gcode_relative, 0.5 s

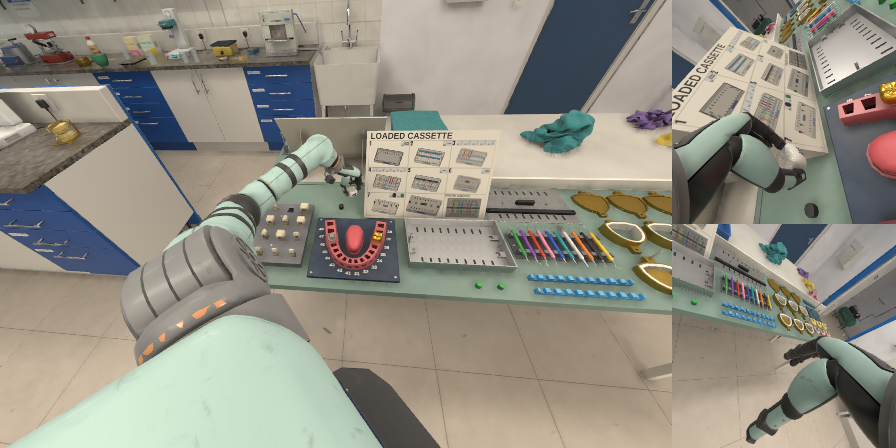R 439 -226 1040, 0 0 -100, 100 0 0, 81, tips 13 -10 103, 18 89 104, 3 90 105. L 490 538 908, 0 0 -100, -96 27 0, 15, tips 14 -20 104, 13 -57 105, 5 -38 53. Base. Head 52 45. Camera 79 63 1429, 39 55 -73, 78 -62 -6

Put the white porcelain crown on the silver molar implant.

T1 G91 G1 X0.0 Y0.6 Z0.1
T2 G91 G1 X-12.5 Y-5.2 Z-0.2 A-0.3 B0.0 C-8.4 S0.1
